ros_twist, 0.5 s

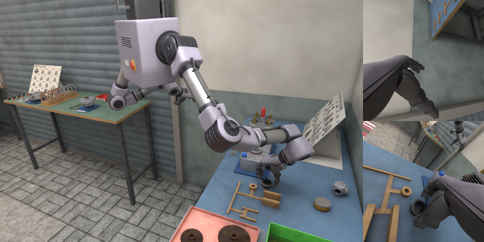R 299 -454 45, 1 1 -100, -7 100 1, 58, tips 15 10 125, 24 83 125, 5 83 126, -11 40 66, -27 37 59. L 345 281 170, 24 63 -74, -96 26 -8, 96, tips 15 12 123, 26 -105 124, 5 -106 125, -16 -106 122, -40 -102 103. Base. Camera -389 -987 707, 43 80 -42, 87 -50 -6

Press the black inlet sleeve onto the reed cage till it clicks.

right_twist: {linear: {x: -0.001, y: 0.002, z: -0.036}, angular: {x: 0.01, y: -0.02, z: 0.00}}
right_gripper: {position: 0.057}
right_thumb: {thumb_x: 0.000, thumb_y: 0.002, thumb_z: 0.000}
right_index: {index_x: 0.000, index_y: -0.002, index_z: 0.000}
right_middle: {middle_x: 0.000, middle_y: 0.000, middle_z: 0.000}
right_ring: {ring_x: 0.000, ring_y: 0.000, ring_z: 0.000}
right_little: {little_x: 0.000, little_y: 0.000, little_z: 0.000}
left_twist: {linear: {x: 0.000, y: 0.000, z: 0.000}, angular: {x: 0.00, y: 0.00, z: 0.00}}
left_gripper: {position: 0.096}
left_thumb: {thumb_x: 0.000, thumb_y: 0.000, thumb_z: 0.000}
left_index: {index_x: 0.000, index_y: 0.000, index_z: 0.000}
left_middle: {middle_x: 0.000, middle_y: 0.000, middle_z: 0.000}
left_ring: {ring_x: 0.000, ring_y: 0.000, ring_z: 0.000}
left_little: {little_x: 0.000, little_y: 0.000, little_z: 0.000}
cmd_vel: {linear: {x: 0.000, y: 0.000}, angular: {z: 0.000}}
